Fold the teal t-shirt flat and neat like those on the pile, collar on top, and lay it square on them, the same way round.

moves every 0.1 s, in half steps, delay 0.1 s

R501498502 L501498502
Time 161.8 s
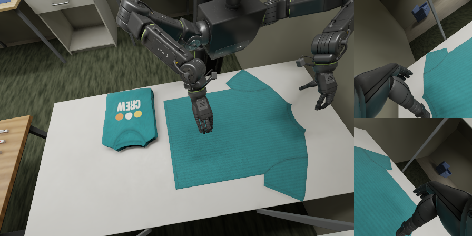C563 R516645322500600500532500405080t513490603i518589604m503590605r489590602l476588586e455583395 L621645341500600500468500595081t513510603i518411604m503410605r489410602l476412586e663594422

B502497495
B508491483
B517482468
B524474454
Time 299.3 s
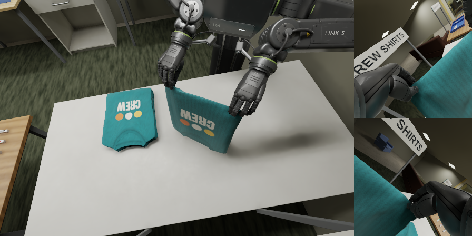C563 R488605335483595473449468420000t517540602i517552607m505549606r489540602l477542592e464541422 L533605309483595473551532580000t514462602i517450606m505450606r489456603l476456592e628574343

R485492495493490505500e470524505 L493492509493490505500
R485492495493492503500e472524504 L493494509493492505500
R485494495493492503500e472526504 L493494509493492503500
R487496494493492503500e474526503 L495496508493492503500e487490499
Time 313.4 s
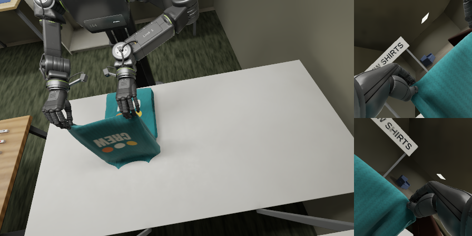C563 R397620311506582443508442419000t519541601i517553607m505547606r489540602l477542592e340638393 L449620318506582443492557581000t513462602i517449606m506449606r490456603l476456592e502588412

R492534548e474530529 L492534548496500500500
R492536548496502500500e475530531 L492536548496500500500
R492538548496502500500 L493538550496500500500
R492540548496500500500 L493540550496500500500
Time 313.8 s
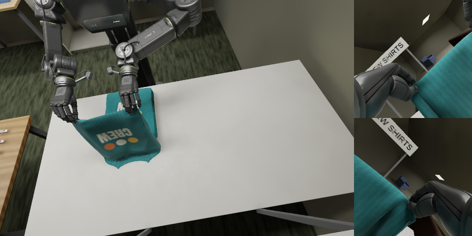C563 R396626319506580441508440420000t519541601i517553607m505547606r489540602l477542592e335643398 L447626326506580441492560580000t513462601i517449606m506449606r490456603l476456592e505592414

R493542550496500500500 L493540550494500500500m498515493
R493542550494500500500 L492542548494500500500e505524507
R490542548494500500500 L492542548494498500500i499526488
R490542548494500500500 L492542548495500498500t506470480
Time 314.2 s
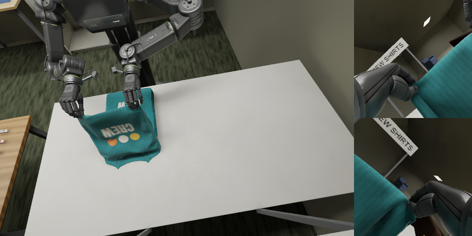C563 R395633327506578438508438422000t519541601i517553607m505547606r489540602l477542592e331649405 L446633335506578438492563578000t513461601i517449606m502450606r490457603l476456592e507597417

R492542548493500498500 L492542548495500498500r500502500l500501500
R492542548 L493542550493500498500t505469479i498526487
R494542547496500500500 L493542550
R492542548494500500500 L492542548494500500500m503515493
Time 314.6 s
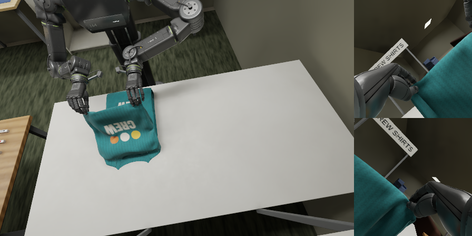C563 R393641336507576435508434425000t519541601i517553607m505547606r489540602l477542592e327655413 L445641343506576435493565575000t514462602i518450607m501450606r489458603l476457592e508602418

R492542548494500500500e476518545 L492542548494500500500i498527487e502552516
R492542548493500498500e476516545 L492542548494500500500e504578533
R492542548493502498500e478516544 L492542548493500498500t505468479l501501500e504596545
R492544548494500500500e481516547 L494542547493500498500r500502499e503596552
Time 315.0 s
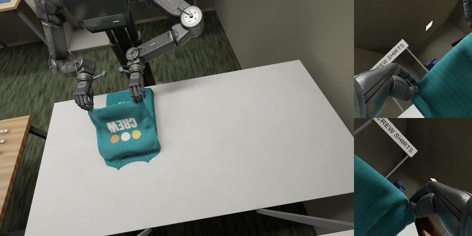C563 R392648344507573432508432427000t519541601i517553607m505547606r489540602l477542592e323658422 L444648351506573432493568573000t513462602i518450607m501451607r489458603l476457592e509612421

R494542547494500500500e481514547 L494542547493500498500e498586552
R492542548494500500500 L494544547493500498500t505468478i498528486m503515492e496574551
R492544548493500498500 L492544548493500498500e494564547
R492544548493500498500 L492544548492500501500e493556545
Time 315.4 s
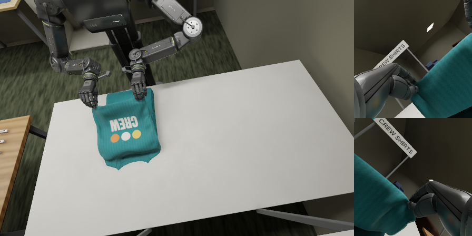C563 R391656352507570429507429430000t519541601i517553607m505547606r489540602l477542592e319661430 L443656359507571429493571570000t513461602i518449607m501450607r489458603l477458592e509627430

R492544548493500498500 L492544548492500501500e492552546
R494538541 L494538541494500500500e491542540
R496522525t500528480 L495522527
hold
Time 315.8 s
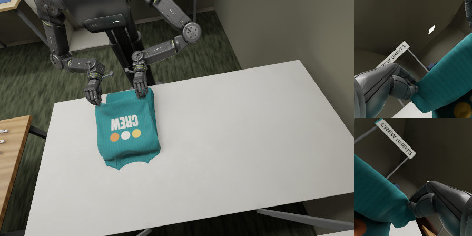C563 R390663360508567426507426433000t519541601i517553607m505547606r489540602l477542592e316662439 L441664367507567426493574567000t513461602i518449607m501451607r489459602l477458592e508637439

hold
hold
R499498503
hold
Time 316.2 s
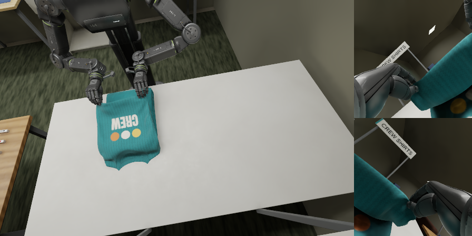C563 R390665361508567426507426433000t519541601i517553607m505547606r489540602l477542592e316662440 L441665368507567426493574567000t513461602i518449607m501451607r489459602l477458592e507638440

R498502507498502501500 L500502506497500499500
R497510516496502500500 L499510515
R498516522494502500500 L500516523495500498500e497516520
R498518529494500500500 L498518529e497520527
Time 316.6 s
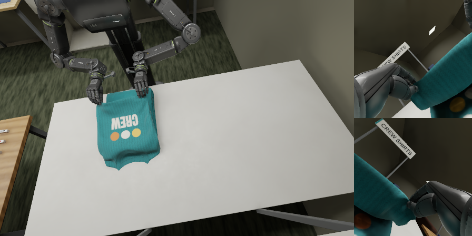C563 R390666362507566425506425434000t519541601i517553607m505547606r489540602l477542592e316663441 L441666369507566425494575566000t513461602i518449607m501451607r489459602l477458592e507638440

R498520529494500500500 L499518530494500500500e496520529
R498520529 L498518529494500500500e495518527
R498520529496500500500 L498520529e495518526
R498518529495500498500 L498520529496500500500e495518526
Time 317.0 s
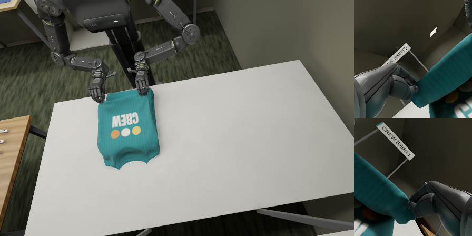C563 R389669367507564423506423437000t519541601i517553607m505547606r489540602l477542592e315663445 L441669374507564423494577563000t513461602i518449607m501451607r489459602l477458592e507641445

R498518529495500498500 L498518529496500500500e495518526
R498518529496500500500 L498518529495500498500e495516526
R498518529494500500500 L498518529495500498500e494514524
R495518527 L497518527496500500500e494514524
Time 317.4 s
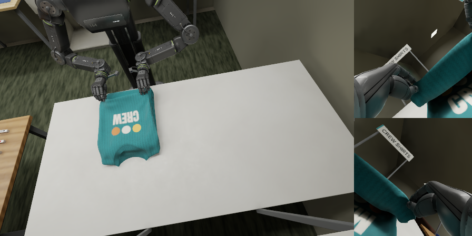C563 R389673371508561421506421439000t519541601i517553607m505547606r489540602l477542592e314663449 L441673379508561422494579561000t513461602i518449607m501451607r489459602l477458592e506645450

R497516527496500500500 L497516527496500500500e494514524
R497516527496500500500 L497516527496500500500e494514524
R497516527 L497516527496500500500e494514524
R495516526496502500500 L497516527496500500500e494512524
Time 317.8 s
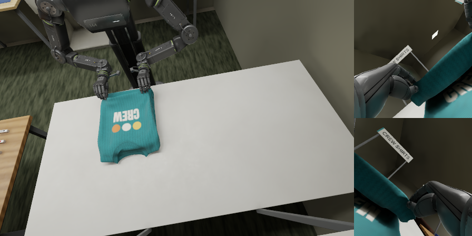C563 R389676376508559420506419441000t519541601i517553607m505547606r489540602l477542592e313663452 L440676383508559420495581559000t513461602i518449607m501451607r489459602l477458592e505647454

R496516525 L496516525496500500500e493512522
R496516525496500500500 L496516525e493512522
R496516525 L496516525496500500500e493512522
R496516523496500500500 L496516525e492510524
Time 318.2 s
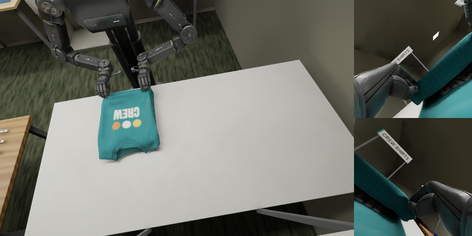C563 R388679380508557418506418443000t519541601i517553607m505547606r489540602l477542592e313662454 L440679387508557418495582557000t513461602i518449607m501450607r489459602l477458592e504649458

R496516525 L496516525496500500500e491510522
R496516525 L496516525e491510522
R496516525497500499500 L496514525e493510522
R496514523496500500500e501500519 L496514525498500501500e493510522
